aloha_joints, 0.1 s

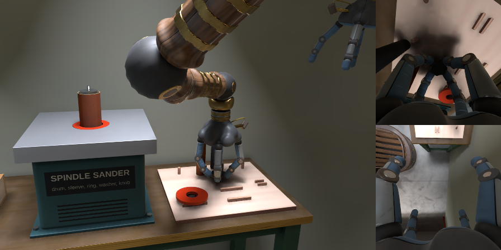R joints 36 79 -83 104 -98 93 -77, 674 -78 382, 2 11 -99, 81 -59 -5, 195, tips 0 -110 179, 109 0 179, 0 109 179, -109 0 179. L joints 56 51 -97 84 52 -80 110, 667 312 31, 0 -1 -100, -23 -97 1, 37, tips 0 29 178, 30 0 179, 0 -27 179, -30 1 179. Torso joints 486. Base. Camera -255 510 475, 95 -10 -29, -10 -99 2
[0.984, 0.898, -1.692, 1.464, 0.907, -1.401, 1.913, 0.19, 0.000, 0.029, 0.178, 0.030, 0.000, 0.179, 0.000, -0.027, 0.179, -0.030, 0.001, 0.179, 0.629, 1.376, -1.457, 1.808, -1.711, 1.619, -1.350, 1.00, 0.000, -0.110, 0.179, 0.109, 0.000, 0.179, 0.000, 0.109, 0.179, -0.109, 0.000, 0.179, 0.486, 0.000, 0.000, 0.000]

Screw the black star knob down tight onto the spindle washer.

[0.986, 0.899, -1.692, 1.472, 0.907, -1.407, 1.917, 0.11, 0.000, 0.016, 0.172, 0.009, 0.000, 0.168, 0.000, -0.006, 0.167, -0.009, -0.001, 0.168, 0.629, 1.376, -1.457, 1.809, -1.711, 1.619, -1.350, 1.00, 0.000, -0.110, 0.179, 0.109, 0.000, 0.179, 0.000, 0.109, 0.179, -0.109, 0.000, 0.179, 0.486, 0.000, 0.000, 0.000]
